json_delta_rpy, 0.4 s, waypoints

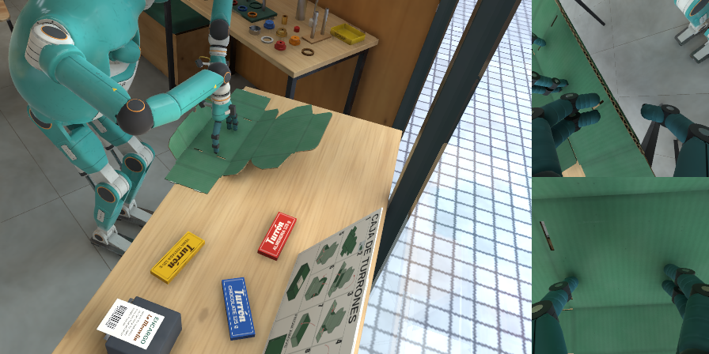R 521 -42 19, 11 1 -99, 2 100 1, 111, tips 0 -65 145, 12 64 146, -12 63 146. L 411 131 33, 17 -50 -85, -69 56 -47, 47, tips 0 32 130, 12 -31 131, -12 -31 131. Base. Camera 932 -1085 959, -17 69 -70, 94 33 10

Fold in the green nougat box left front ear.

{"right": {"position": {"x": -3.5, "y": -1.8, "z": -13.0}, "rotation": {"roll": -1.5, "pitch": 0.5, "yaw": 0.2}, "grip": 0.76, "thumb": {"thumb_x": 0.0, "thumb_y": 2.5, "thumb_z": 0.8}, "index": {"index_x": 0.0, "index_y": -6.8, "index_z": 2.0}, "middle": {"middle_x": 0.0, "middle_y": -0.2, "middle_z": 0.4}}, "left": {"position": {"x": 34.7, "y": -0.5, "z": 21.3}, "rotation": {"roll": 1.3, "pitch": -1.5, "yaw": -7.8}, "thumb": {"thumb_x": 0.0, "thumb_y": 0.1, "thumb_z": -0.1}, "index": {"index_x": 0.0, "index_y": -0.6, "index_z": -0.5}, "middle": {"middle_x": 0.0, "middle_y": -0.6, "middle_z": -0.5}}, "base": {"forward": 0.0, "left": 0.1, "turn_left": 0.0}}
